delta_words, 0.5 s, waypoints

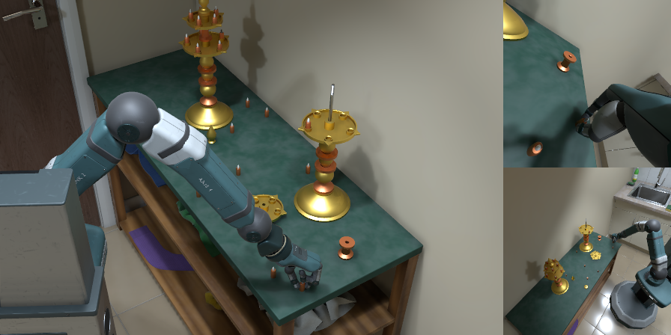R 121 1226 1026, 0 100 0, 100 0 -4, 0, tips 15 35 124, 16 58 125, 7 44 69. Base. Camera 1253, 0 65 76, 100 0 0

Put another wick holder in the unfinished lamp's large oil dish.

R right 18 up 78 away 32 cw 1 close 1t501514496i502486495m500500495 B500500500
